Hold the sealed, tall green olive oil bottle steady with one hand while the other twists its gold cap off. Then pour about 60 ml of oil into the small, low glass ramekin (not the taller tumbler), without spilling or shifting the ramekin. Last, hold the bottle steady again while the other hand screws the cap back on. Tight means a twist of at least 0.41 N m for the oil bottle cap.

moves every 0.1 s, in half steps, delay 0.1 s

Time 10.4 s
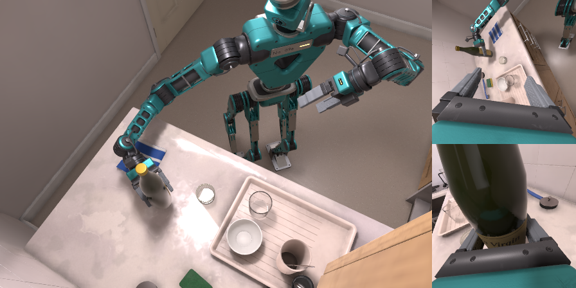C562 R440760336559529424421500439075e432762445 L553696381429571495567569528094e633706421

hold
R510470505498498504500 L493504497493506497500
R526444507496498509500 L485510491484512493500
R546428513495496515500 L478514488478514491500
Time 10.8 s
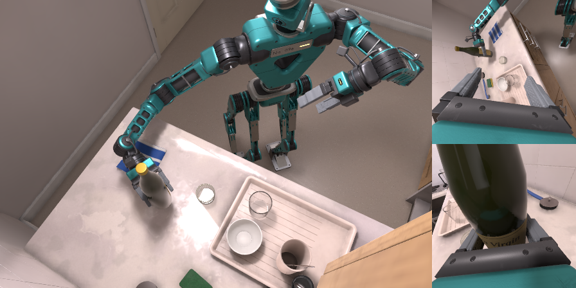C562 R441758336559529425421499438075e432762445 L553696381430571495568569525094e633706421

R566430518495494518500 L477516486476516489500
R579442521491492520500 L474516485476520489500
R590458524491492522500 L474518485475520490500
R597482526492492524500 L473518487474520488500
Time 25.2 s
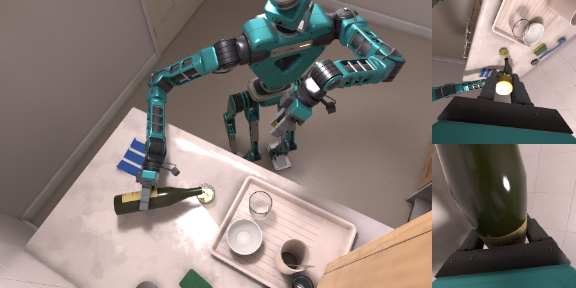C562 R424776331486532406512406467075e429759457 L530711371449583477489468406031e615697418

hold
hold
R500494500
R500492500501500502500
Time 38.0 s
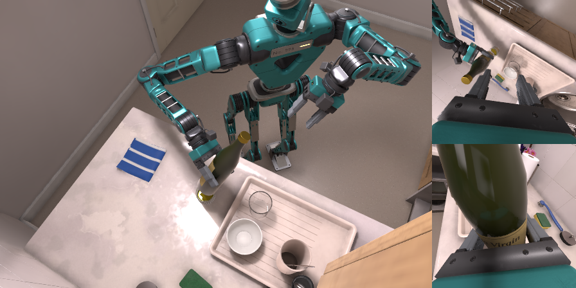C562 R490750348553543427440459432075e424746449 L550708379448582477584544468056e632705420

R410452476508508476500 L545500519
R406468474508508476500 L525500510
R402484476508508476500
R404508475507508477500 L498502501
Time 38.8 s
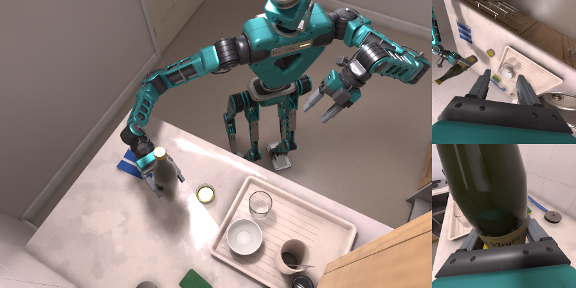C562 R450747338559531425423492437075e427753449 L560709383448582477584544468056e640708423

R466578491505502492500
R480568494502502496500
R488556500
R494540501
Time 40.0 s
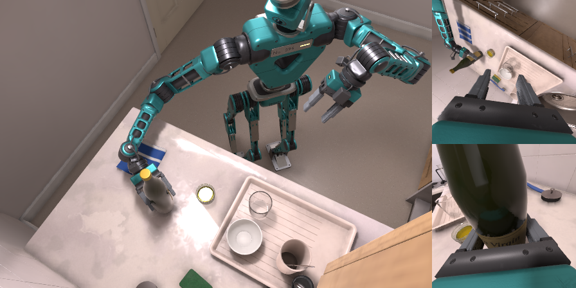C562 R441771336559529424421499438079e431761447 L560709383448582477584544468056e640708423

hold
hold
R493498511
R479490530
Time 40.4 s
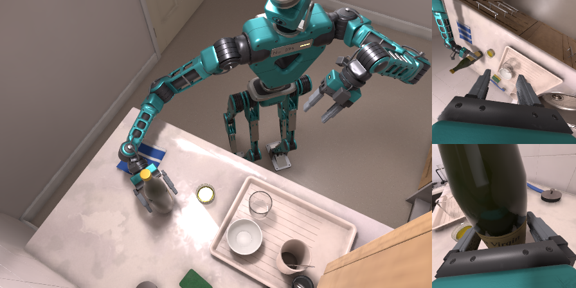C562 R441771336559529424421499438093e431761447 L560709383448582477584544468056e640708423

R465480546
R455470557
R453460560
R455450559
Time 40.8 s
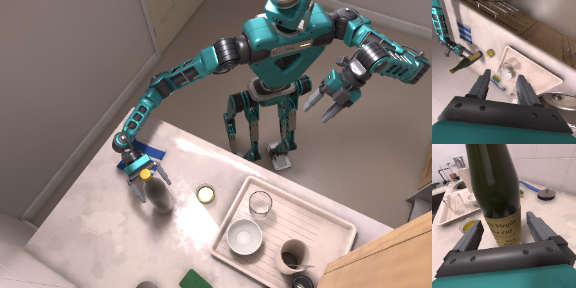C562 R433767345559529424421499439093e430761454 L560709383448582477584544468056e640708423

R462448552
R469454541
R480468524
R492484510
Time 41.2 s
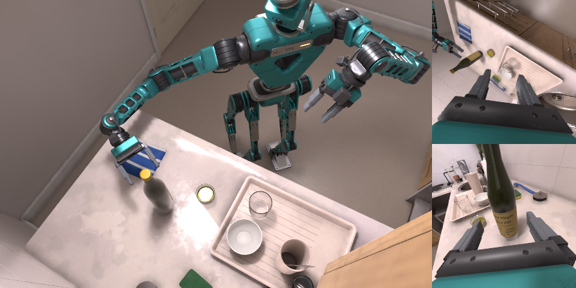C562 R425756356559529424421499439093e429758460 L560709383448582477584544468056e640708423

hold
hold
hold
hold
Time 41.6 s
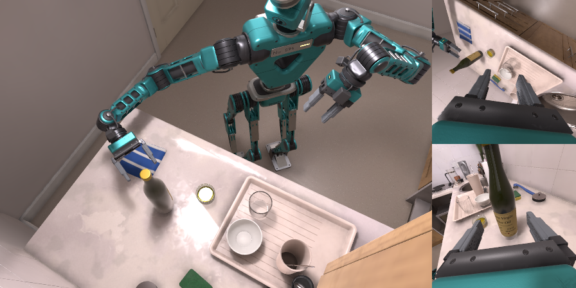C562 R424754358559529424421500439093e429758460 L560709383448582477584544468056e640708423

hold
R499502498
hold
hold
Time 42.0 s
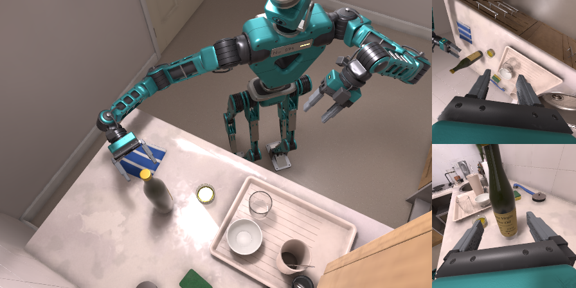C562 R424754358559529424421500439093e429758460 L560709383448582477584544468056e640708423

hold
hold
hold
hold
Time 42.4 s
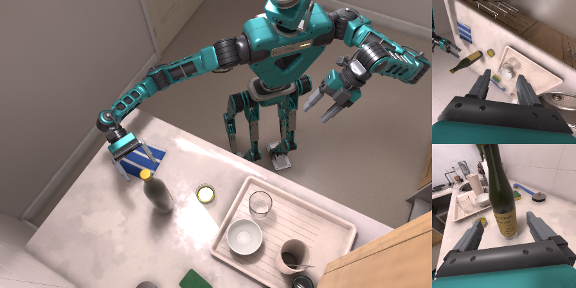C562 R424754357559529424421500438093e429758460 L560709383448582477584544468056e640708423

hold
hold
hold
hold
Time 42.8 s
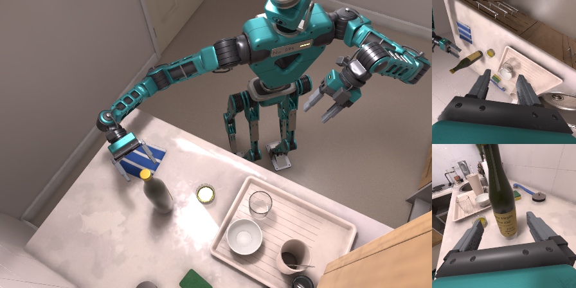C562 R424754357559529424421500438093e429758460 L560709383448582477584544468056e640708423

hold
hold
hold
hold
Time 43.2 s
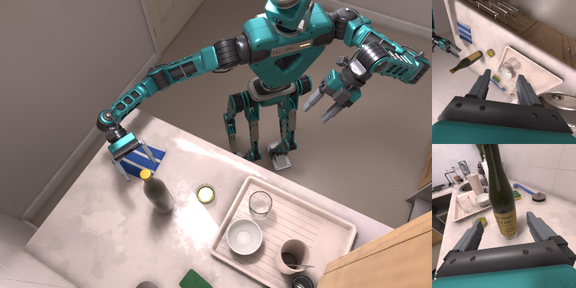C562 R424754357559529424421500438093e429758460 L560709383448582477584544468056e640708423

hold
hold
hold
hold
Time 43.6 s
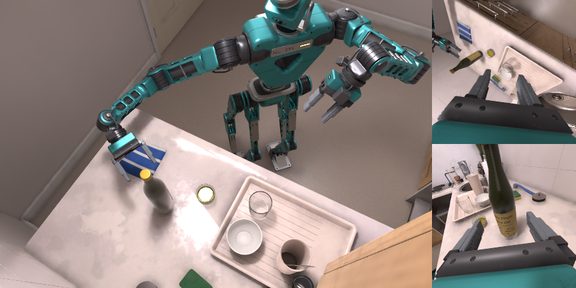C562 R424754358559529424421500438093e429758460 L560709383448582477584544468056e640708423

done
